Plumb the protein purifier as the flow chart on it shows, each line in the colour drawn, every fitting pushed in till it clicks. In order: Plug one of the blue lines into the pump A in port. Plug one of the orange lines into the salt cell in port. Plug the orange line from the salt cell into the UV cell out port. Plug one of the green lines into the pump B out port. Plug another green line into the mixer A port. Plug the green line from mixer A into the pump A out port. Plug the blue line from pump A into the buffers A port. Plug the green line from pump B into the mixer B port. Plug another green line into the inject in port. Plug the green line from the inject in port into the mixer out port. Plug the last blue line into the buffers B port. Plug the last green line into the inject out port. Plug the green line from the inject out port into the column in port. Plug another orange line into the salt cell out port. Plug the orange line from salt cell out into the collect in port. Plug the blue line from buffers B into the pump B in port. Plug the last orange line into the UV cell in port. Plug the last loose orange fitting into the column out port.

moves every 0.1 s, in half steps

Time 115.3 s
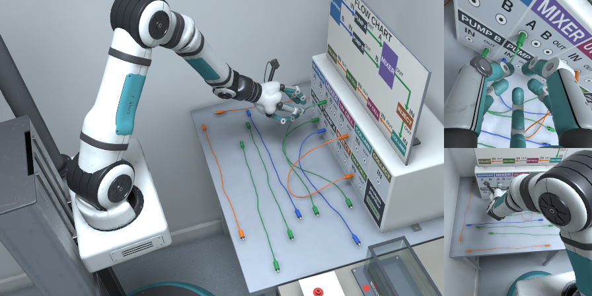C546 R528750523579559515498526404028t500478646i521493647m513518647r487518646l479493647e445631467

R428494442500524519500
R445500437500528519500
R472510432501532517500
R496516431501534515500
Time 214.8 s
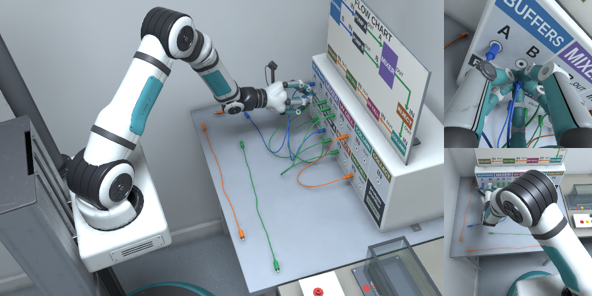C546 R541755542594524525517529406007t500488643i512496643m507509642r494509643l489496643e453652484

hold
hold
hold
R508496501501500504500
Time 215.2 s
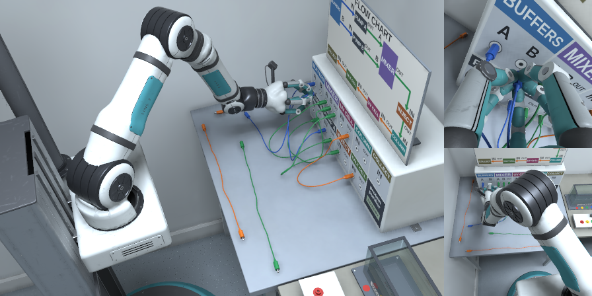C546 R541755542594525525517529406007t500488643i512496643m507509642r494509643l489496643e453651484

R514496503500500506500
R514496503
R512498502499498502500
R511498499
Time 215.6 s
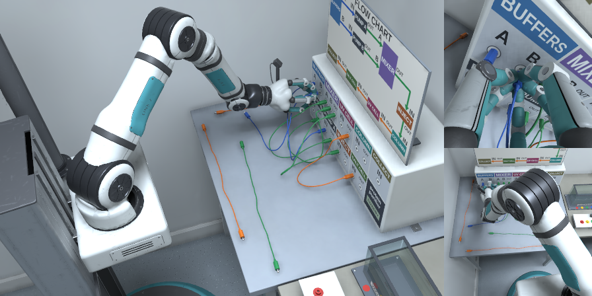C546 R545755543593528525517530406007t500488643i512496643m506509642r494509642l489496643e454651483

R509496499
hold
hold
R504498499502500494500t500518487i473509478m484478479r516477478l527510478
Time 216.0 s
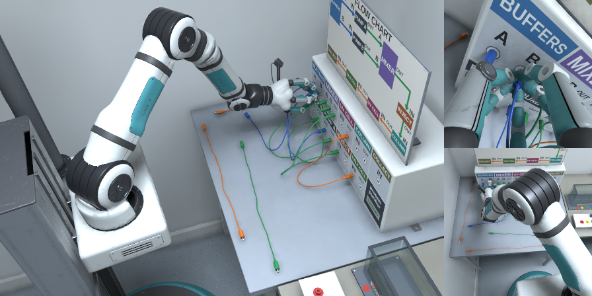C546 R545755543593527526517530406007t500488643i512496643m506509642r494509642l489496643e455651483

R504498499503500491500t500523482i468510470m481473471r519473470l532511470
R506498500504500489500i467511469m480473470r520472470l533512469
R508498501504498489500t500524482r520472470
R510498501
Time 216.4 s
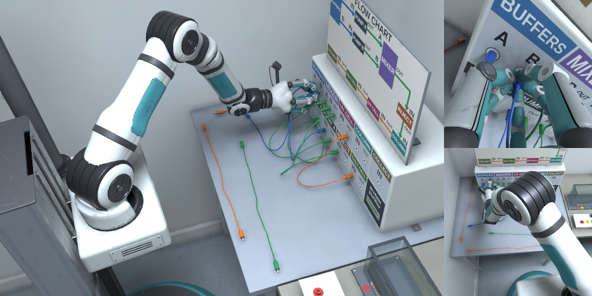C546 R545755543594520527520530407006t500489642i511497643m506509642r494509642l490496642e456655484

R513498500
R516498501
R520498503
R522498503
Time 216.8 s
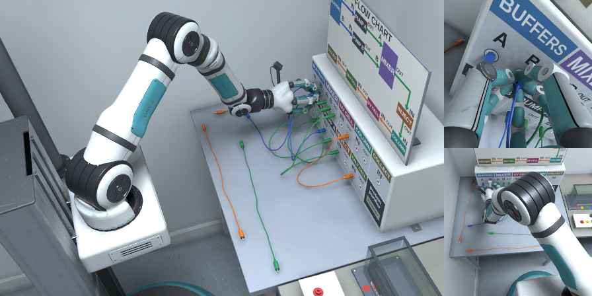C546 R547755543594520527520530407006t500489642i511497643m506509642r494509642l490496642e457655484

R522498503
R520500504
hold
hold
R510500501
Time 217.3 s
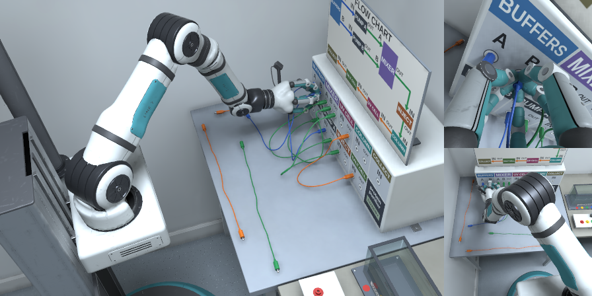C546 R547755543594520527521530407006t500489642i511497643m506509642r494509642l490496642e457656484

R503498499t500523482i467510470m481473471l532511470
R501498498t500516489i475507480m486480481r515479481l524509481
R501498498t500501498i493502495m497495496r503495496l506503496
R501498498t500490504i508497503m506508504r494508504l491498504
